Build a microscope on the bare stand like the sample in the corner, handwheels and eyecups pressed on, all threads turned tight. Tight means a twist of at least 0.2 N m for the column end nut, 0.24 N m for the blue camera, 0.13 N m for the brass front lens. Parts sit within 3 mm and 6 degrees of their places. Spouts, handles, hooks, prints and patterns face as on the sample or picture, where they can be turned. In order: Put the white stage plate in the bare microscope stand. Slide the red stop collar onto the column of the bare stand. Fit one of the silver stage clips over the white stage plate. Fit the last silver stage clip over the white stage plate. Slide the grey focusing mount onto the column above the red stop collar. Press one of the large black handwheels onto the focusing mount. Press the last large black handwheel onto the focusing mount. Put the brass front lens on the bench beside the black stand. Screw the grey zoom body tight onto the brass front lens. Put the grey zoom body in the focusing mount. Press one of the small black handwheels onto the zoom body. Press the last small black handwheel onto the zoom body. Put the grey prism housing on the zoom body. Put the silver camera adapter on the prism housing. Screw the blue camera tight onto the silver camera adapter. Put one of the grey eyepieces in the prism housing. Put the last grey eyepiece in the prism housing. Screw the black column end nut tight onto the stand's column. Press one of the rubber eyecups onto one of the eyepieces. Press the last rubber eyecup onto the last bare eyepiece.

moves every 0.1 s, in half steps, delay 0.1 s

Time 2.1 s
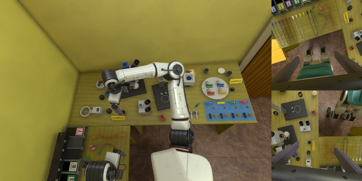C563 R454704333500600500482500402128e522661352 L456692245500600500518500598128e454637171

hold
hold
hold
R500498500 B498500498
B492500490
B482500479
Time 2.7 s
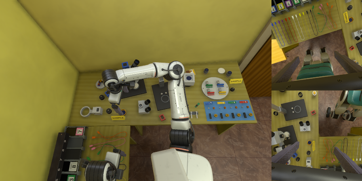C563 R458704334500600500480500402128e525661351 L458692246501600500520500598128e455638172

R506498501 B472501467
B463502457
L503498500 B455502447
R503498500 L503498500 B448502439
B442503432
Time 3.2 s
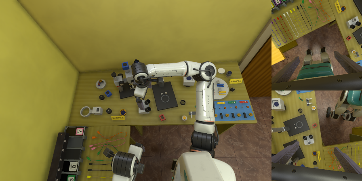C563 R498704339500600500464500407128e569661344 L483692252501600500536500593128e468638180

R504498499 B438504428
B436505425
L499500498 B435505423
B436505424
B438505427
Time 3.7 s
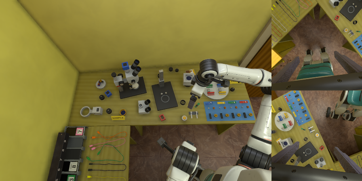C563 R567704331500600500439500421128e636662316 L528692252500600500561500579128e492638187

B442504431
B447503436
B453502444
B460502453
B469501464
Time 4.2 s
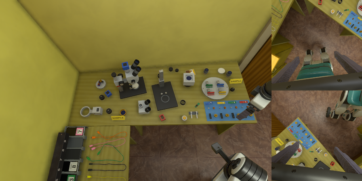C563 R618704311499600500422500437128e682662280 L562692243500600500578500563128e513638188

R496500501 L496500501 B479501475
R495502504 B489500486
R494502505 L494502502 B498500495
B507500498
B516500497
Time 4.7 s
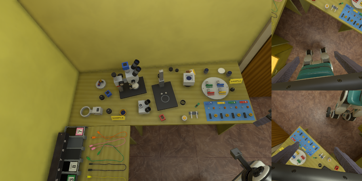C563 R627704306500600500419500442128e690661272 L568692241500600500581500558128e516638188

L500500503 B524500494
B532500492
B540499490
B547499488
B552499487
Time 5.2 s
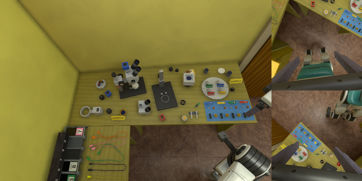C563 R621704321500600500417500444128e682661285 L559692258500600500583500556128e506638207

B557499485
B562499484
B566499483
B568499483
B569499483
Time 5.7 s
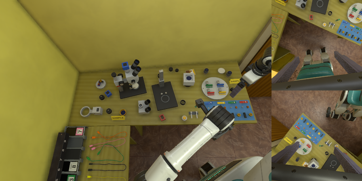C563 R610704349500600500414500449128e669661309 L545692289500600500586500551128e488638242

B569499483
B568499483
B566499483
B563499484
R500500497 B559499485
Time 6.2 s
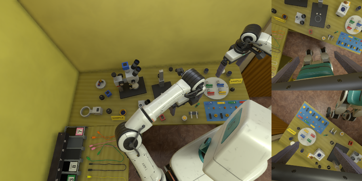C563 R601704379500600500411500455128e657661335 L532692324500600500589500545128e472638280

B554499486
B548500488
B542500490
B535500491
B527500493
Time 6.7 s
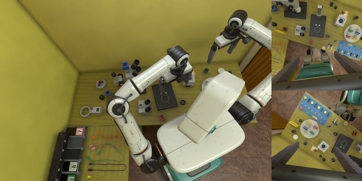C563 R595704399500600500409500459128e650661353 L524692348500600500591500541128e463638306

B518500495
B510500498
hold
hold
hold
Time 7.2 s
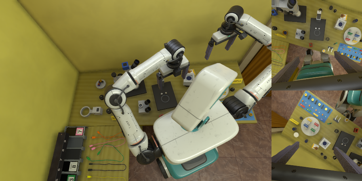C563 R594704403500600500408500460128e648661357 L523692352500600500592500540128e461638312

hold
hold
hold
hold
R512522509500504500460e510526507
R524548519500510500460e520552513
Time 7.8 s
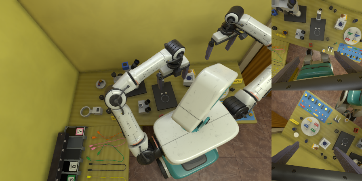C563 R595704404500600500408500460128e649663358 L523692352500600500592500540128e461638312

R538572527500516500460e525572514
R545584534501520502500e528572504
R550594537501522502460
R551598539500522500478
R553600541500524500500
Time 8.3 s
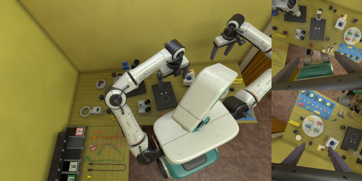C563 R606726412499600500403499477072e656681358 L523692352500600500592500540128e461637312

R555600541500524500500
R555600541502522499500e511540494
R553600541502522499500e506538501
R553598541502524499500
R553598541502524499500
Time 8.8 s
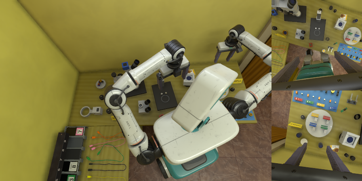C563 R621754423500600499400500499072e657690358 L523692352500600500592500540128e461638312

R553600541502522499500
R551602539502522499500
R547600540503522500500
R545596537503520500500e474524532 Le500500500
R535588531503516500500
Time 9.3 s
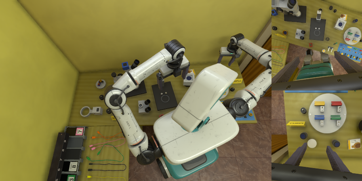C563 R636782434500600499402500520072e652694365 L523692352500600500592500540128e461638312

R524578522503512500500
R511560514
R505546506500502500500
R500524503
R498508501
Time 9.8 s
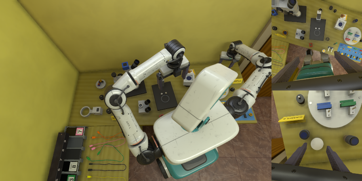C563 R641800438500600499404500527072e647699371 L523692352500600500592500540128e461638312

hold
hold
R498512501
R497526500
R497530500
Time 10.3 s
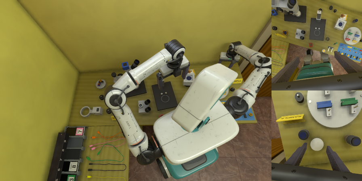C563 R640802438500600500404500527072e646700372 L523692352500600500592500540128e461638312

R500528500
R500524500502500499500
R499516498
R499508498
hold
